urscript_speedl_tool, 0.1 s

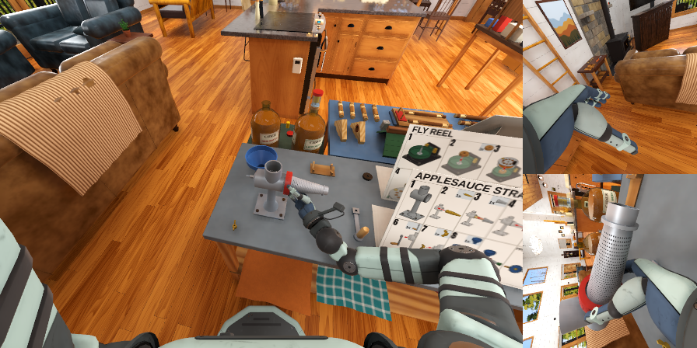R 94 514 382, -67 -45 58, 16 68 71, 74, tips 12 -5 104, 20 82 105, 5 82 105, -8 34 55. L -445 108 276, -28 87 40, 82 0 57, 81, tips 13 10 103, 18 -89 104, 3 -89 105, -11 -90 102. Base. Head 0 50. Camera 679, 0 77 64, 100 0 0

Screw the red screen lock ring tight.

speedl(in_tool([0.002, -0.001, 0.010, -0.54, 0.00, 0.87]), a=5) # right
rq_move(78) # right
set_thumb([0.009, 0.149, -0.003]) # right
set_index([0.002, -0.069, 0.010]) # right
set_middle([0.001, -0.077, -0.001]) # right
set_ring([0.000, -0.001, -0.027]) # right
speedl(in_tool([0.000, 0.000, 0.000, 0.00, 0.00, 0.00]), a=5) # left
rq_move(0) # left
set_thumb([0.000, 0.000, 0.000]) # left
set_index([0.000, 0.000, 0.000]) # left
set_middle([0.000, 0.000, 0.000]) # left
set_ring([0.000, 0.000, 0.000]) # left
set_base([0.000, 0.000, 0.00])
set_head([0.00, 0.00])
